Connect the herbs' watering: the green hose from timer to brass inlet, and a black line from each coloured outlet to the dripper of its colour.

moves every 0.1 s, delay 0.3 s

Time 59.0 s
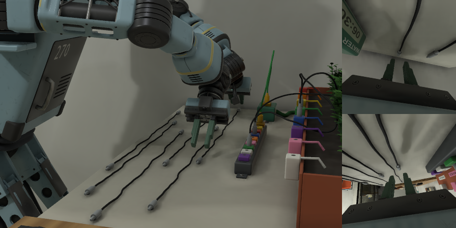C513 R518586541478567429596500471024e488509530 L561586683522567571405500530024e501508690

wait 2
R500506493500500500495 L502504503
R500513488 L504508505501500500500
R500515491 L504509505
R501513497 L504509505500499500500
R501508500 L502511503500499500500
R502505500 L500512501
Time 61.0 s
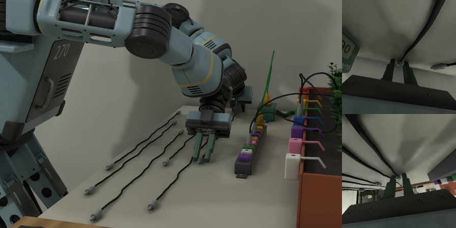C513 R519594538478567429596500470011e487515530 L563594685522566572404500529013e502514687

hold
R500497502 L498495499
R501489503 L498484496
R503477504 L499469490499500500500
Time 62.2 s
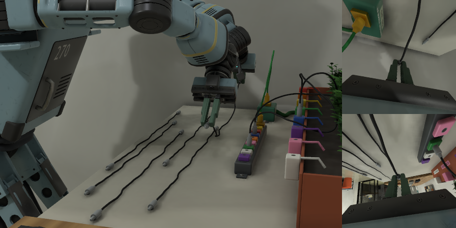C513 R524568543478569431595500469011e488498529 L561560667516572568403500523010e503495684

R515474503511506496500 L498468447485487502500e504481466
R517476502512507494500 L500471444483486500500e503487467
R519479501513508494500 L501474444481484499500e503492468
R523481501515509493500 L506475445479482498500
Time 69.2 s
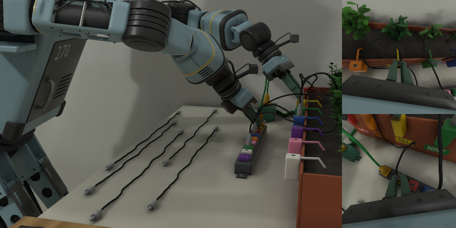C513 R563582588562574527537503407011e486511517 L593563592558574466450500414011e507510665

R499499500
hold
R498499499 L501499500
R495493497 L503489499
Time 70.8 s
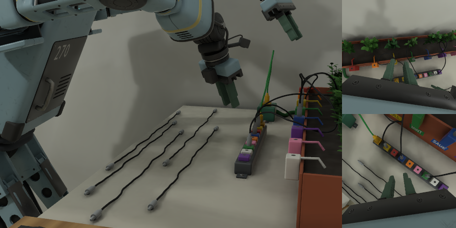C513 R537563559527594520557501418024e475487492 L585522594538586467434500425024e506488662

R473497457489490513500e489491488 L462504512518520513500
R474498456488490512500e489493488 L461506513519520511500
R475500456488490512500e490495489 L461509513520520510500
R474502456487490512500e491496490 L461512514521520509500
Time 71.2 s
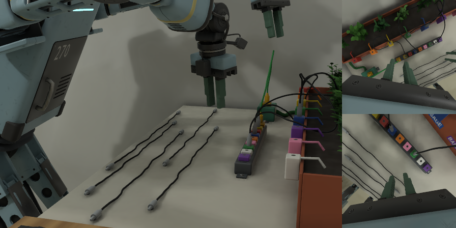C513 R525561541505600507568501427024e469484485 L570522599510598483414500449024e506484656

R475502455487491511500e491496490 L462514514522520507500
R476502455487491510500e491496492 L464517513522520505500e498492500
R477505455486490510500 L466522512522520503500e496485498
R477507455485489510500e493508489 L469527511522520502500e496486493
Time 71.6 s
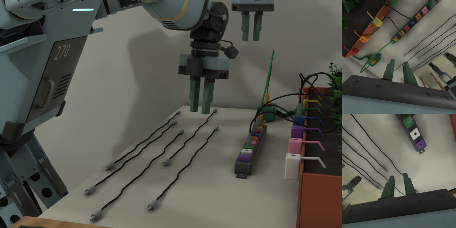C513 R514561521489599488578501437024e465482480 L553526605497599513403500477024e505483657

R478508456484490509500e496509491 L474532510522520500500e496489487
R478511455483490509500e495507493 L479541509522520499500e498499484
R481511456483489508500e495510493 L484546509519518498500e502510482
R482515459482489508500e497516492 L489553508516515497500e504522482
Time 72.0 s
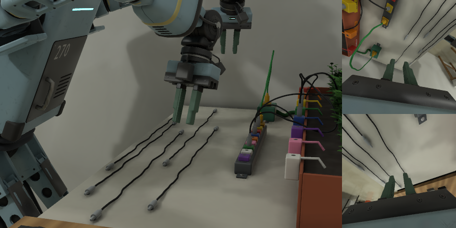C513 R503564501478591464587501450024e461483476 L539538610505589545400501509024e504477654

R483519461482489507500 L494555507511511497500e505527484
R484524464484491506500 L496557507506506498500e506535490
R488526470489493504500e497523493 L498553507503503499500
R491530479e494529490 L499549506
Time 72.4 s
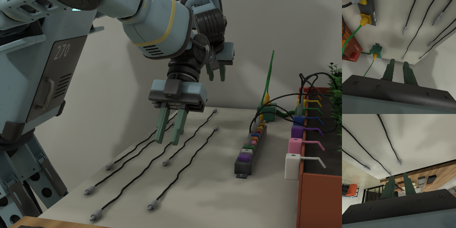C513 R495570483477575438594500465024e460489473 L534561613521575563405500532024e505485646

R493527486498499500500e494525492 L500539504
R497519493e496517496 L501526502
R499512498e499511499 L501516502
R500505500 L500507501
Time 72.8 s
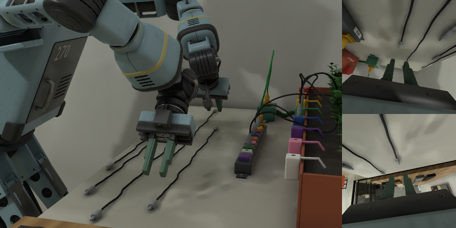C513 R491582472478567429596500471024e458499470 L534582616523573564406500534024e507499644

R500502500
L500499500
hold
hold
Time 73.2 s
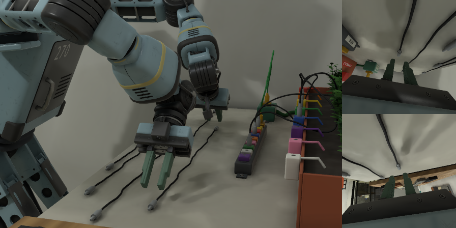C513 R491585472478567429596500471024e457502469 L534586616523573564406500534024e506502643

R500508496501501500500 L503508501500497500500
R501515492 L504515502500495500500
R501517494 L503517502500496500500
R501514498e501512501 L502514500
R500511500e499513500 L500511500
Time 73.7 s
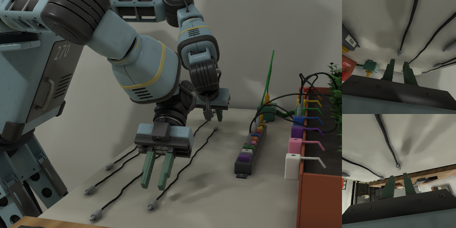C513 R490588471478567429595500470024e457504469 L534588617521573565405500531024e506505642

R500508500e498510499 L499508500
R500505500 L500504500
L500503500
hold
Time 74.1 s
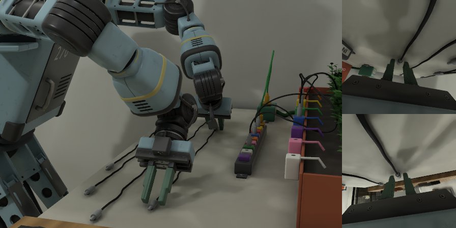C513 R491593469478567429595500470024e457508469 L535594617520573565404500529024e506509641

hold
R500502500501500501476 L500503500500500500477
hold
hold
hold
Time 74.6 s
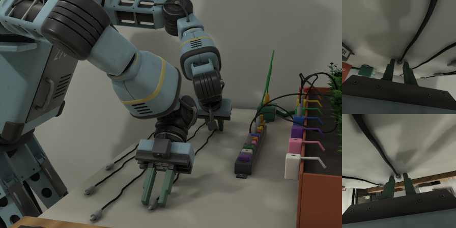C513 R491594469478567429595500470023e457509470 L535594617520573566404500529023e506509641

R499498501 L501499500
R500490503 L500491498
R503476505500500500500 L501477494
R505465507 L501464491
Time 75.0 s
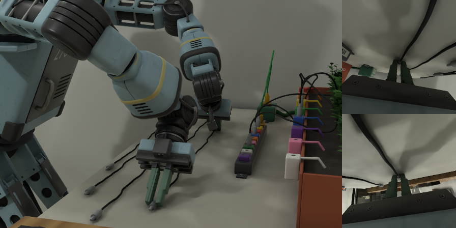C513 R491594470478567429595500470011e457509469 L535594617520573566404500529011e506509641

R509456508 L502456489499500501500e499471500
R513450508502501499500 L505451487498499501500
R518448507505504498500 L510448484495496501500
R521450506509508497500 L514450483490492502500
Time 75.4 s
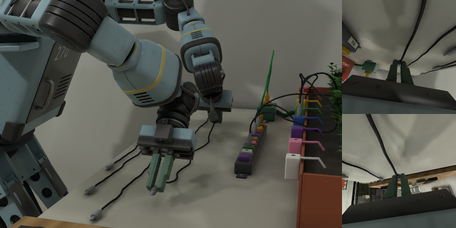C513 R493582472478567429596500470011e456502468 L535582614520573565404500529011e506500642

R527453504514511495500e498480501 L520453482485489503500
R534459502518514492500e500482503 L527458480481486503500
R539466500520515490500e504489505 L532466478478484502500
R542473499520516488500e505493506 L535473477476484501500
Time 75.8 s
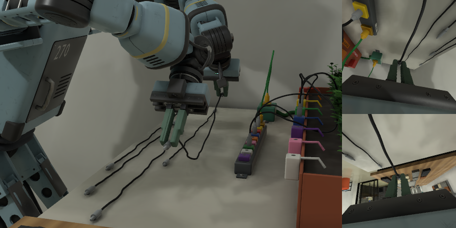C513 R501559475475575439593500462011e454492468 L540560607513581558402501521011e505489643

R542481499519516486500 L535482477476484499500
R542485500518516485500 L534486476477483497500
R541489501517517484500 L532490474477483496500
R539493504516517483500 L529494470477483494500
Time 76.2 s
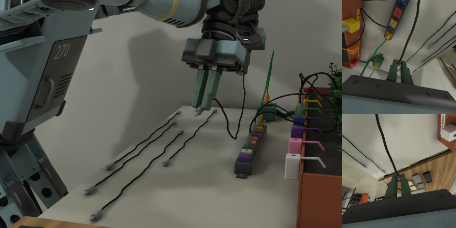C513 R518545475478593471581501441011e457488470 L554546597499596528400500496011e504489639

R538495508515516482500 L524498465477483493500
R538496513514516481500e501504500 L518501460478483491500
R537496519513517480500 L512505454479483490500e504502517
R535496525512517479500 L504508448479483489500e505502519
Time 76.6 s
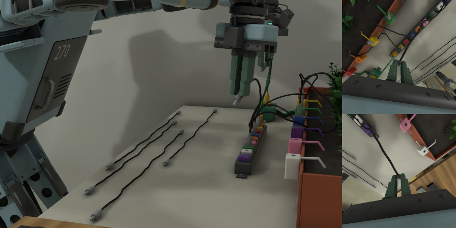C513 R536541476499600499564501423011e460491473 L567541585502600493404500471011e503493633

R531498528510516480500 L496511444480484488500
R529496530508514481500 L489511442482486488500
R525499532506513483500 L483516443484487489500
R522500532505512483500 L480517445486488488500e496500483
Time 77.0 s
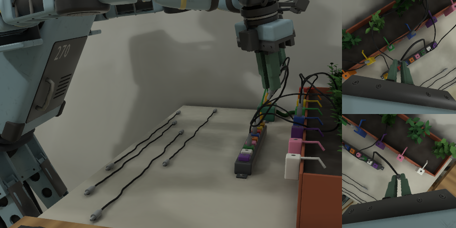C513 R552539485530594514543500410011e458493471 L571543564522591466415501447011e505494639

R519502531504510485500e501502500 L477519449488490489500e493499474
R517507530504508488500e504501504 L473523453491492491500
R515513528502506491500e510505508 L470529459494494494500
R512521525e512509510 L468534465497497497500
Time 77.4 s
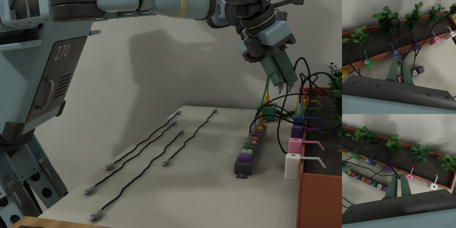C513 R563538499556582514524500403011e458495470 L565549540545576453427501431011e503495632

R509526519500501498500e512510510 L469536474
R505529513 L471536486e495523489
R503526507 L477529494e499524498
R501520504 L484522499499500500500
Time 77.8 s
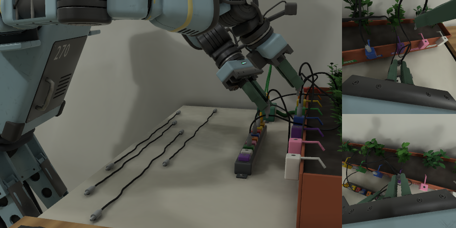C513 R569545510565575511517500402011e463498474 L551562523554569451433500426011e498501619

R500511501 L492512501
R499506500 L496507501
hold
R500501500
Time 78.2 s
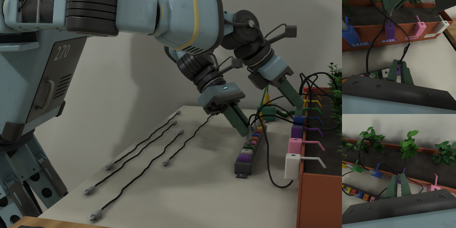C513 R571555513566574511517500401011e465502476 L543573521554568451433500426011e498508619

hold
hold
hold
R500506499501500500500 L499505499
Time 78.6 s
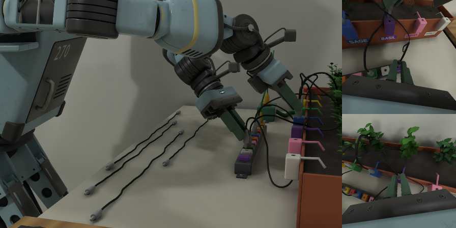C513 R570556513566574511517500401011e465503476 L542574521554568451433500426011e498509619

R500512499502500500500 L498510499499500501500
R500513499 L498512499
R500510500 L500510500
R500510500 L500510500
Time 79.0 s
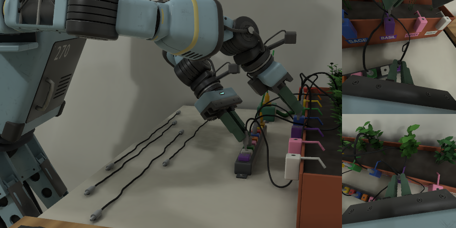C513 R570558513566574512517501401011e465504476 L541577521554568450433499426011e498511619

R501510500 L501510500
R501509500
L500507500
hold
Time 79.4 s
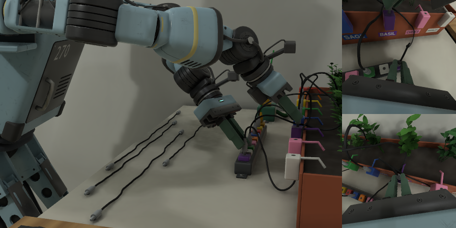C513 R570562513567574512517501401011e465506476 L541580521554568450433498426011e497513618

hold
R501511500500492501500 L501511500501508502500
R501516500500485501500 L501516500501516502500
R501518499500482501500 L500519500501518502500
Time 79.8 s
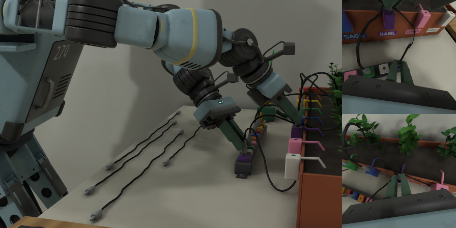C513 R570562513567573512517501401011e465507476 L541580521554567450433499426011e497514618

R501517499500484502500 L500519499502516501500
R501518500500497503500e504503504 L500518499502503501500
R501518500499511503500e505493504 L500518500502489502500
R501514500500516504500e505490504 L500513500503483503500
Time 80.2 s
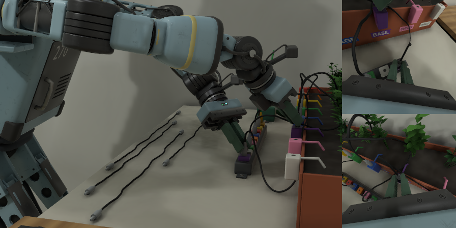C513 R570564513563572528539501408011e464511476 L542582521541566437417498444011e499515622

R500509500501516504500 L500508500503483504500
R500504500500511504500 L500503500502489503500
R500500500 L499499500
R500499500 L499498500501499502500
